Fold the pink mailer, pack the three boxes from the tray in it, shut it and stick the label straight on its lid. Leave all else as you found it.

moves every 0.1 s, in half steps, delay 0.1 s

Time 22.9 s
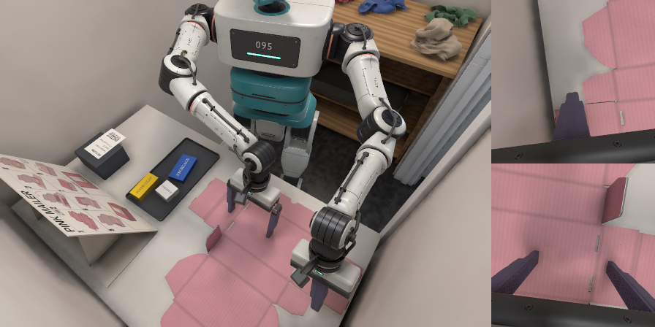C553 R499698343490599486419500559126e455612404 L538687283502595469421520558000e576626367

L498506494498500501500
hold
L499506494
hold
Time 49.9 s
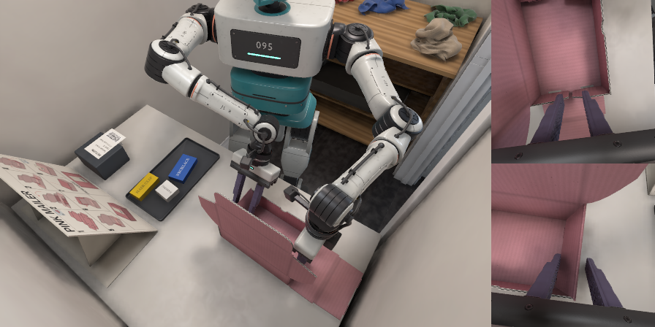C553 R493693351474590464420501560046e449604406 L535684315497600503561499579035e587626367

R497508499503500501500
R499508498503500501461
hold
hold
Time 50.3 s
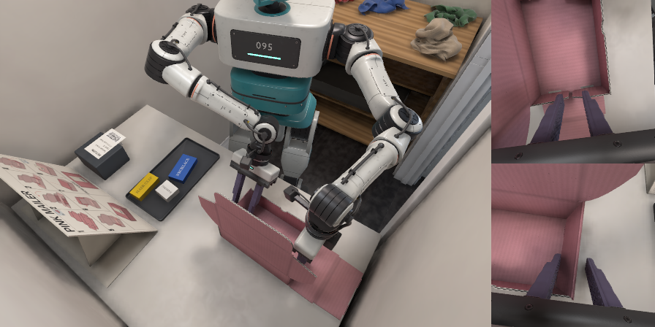C553 R493693351473589464420501561046e449604405 L535684315497600503561499579035e587626367

hold
hold
hold
R494504496
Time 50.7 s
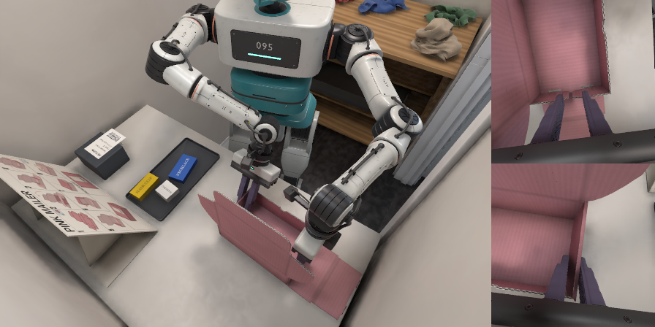C553 R493694352473590464421501561013e449604405 L535684315497600503561499579035e587626367

hold
hold
hold
hold
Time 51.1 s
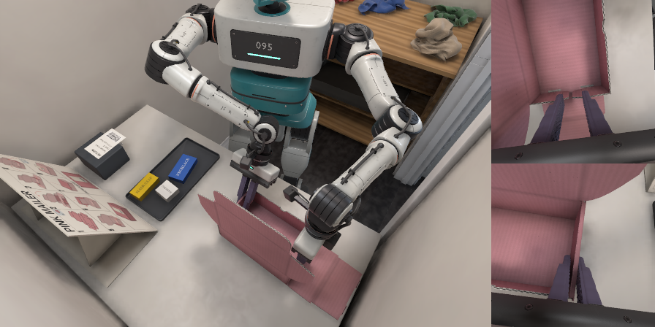C553 R493694352473590465421500561011e449604406 L535684315497600503561499579035e587626367

hold
hold
hold
hold
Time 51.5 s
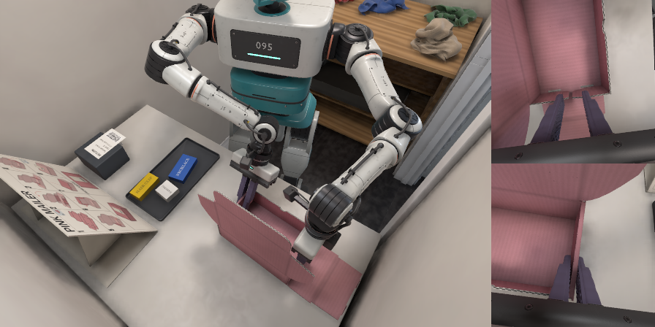C553 R493694352473590465421500561010e449604406 L535684315497600503561499579035e587626367

hold
hold
hold
hold
